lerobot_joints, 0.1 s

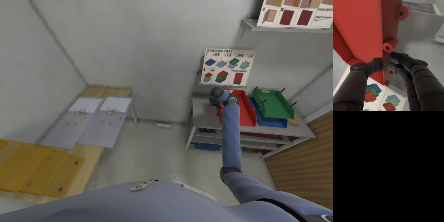R joints 19 10 -2 109 -55 -103 -46, 825 -314 299, 50 -35 -80, -4 91 -42, 0, tips 0 -12 176, 15 14 178, -15 8 177. Torso joints 926. Base. Camera 132 7 976, 62 10 -78, 15 -99 0
{"j1.pos": 19.5, "j2.pos": 10.5, "j3.pos": -2.0, "j4.pos": 109.1, "j5.pos": -55.4, "j6.pos": -102.9, "j7.pos": -45.7, "grip.pos": 0, "thumb_x.pos": 0.0, "thumb_y.pos": -11.7, "thumb_z.pos": 176.4, "index_x.pos": 15.2, "index_y.pos": 14.1, "index_z.pos": 178.4, "middle_x.pos": -15.2, "middle_y.pos": 7.6, "middle_z.pos": 177.0, "t1.pos": 926.4, "forward.pos": 0.0, "left.pos": 0.0, "turn_left.pos": 0.0}

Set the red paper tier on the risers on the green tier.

{"j1.pos": 19.6, "j2.pos": 10.9, "j3.pos": -2.7, "j4.pos": 109.2, "j5.pos": -55.5, "j6.pos": -103.2, "j7.pos": -45.2, "grip.pos": 0, "thumb_x.pos": 0.0, "thumb_y.pos": 10.7, "thumb_z.pos": 164.7, "index_x.pos": 15.2, "index_y.pos": -5.7, "index_z.pos": 170.3, "middle_x.pos": -15.2, "middle_y.pos": -6.3, "middle_z.pos": 170.2, "t1.pos": 926.6, "forward.pos": 14.9, "left.pos": -36.6, "turn_left.pos": -1.0}
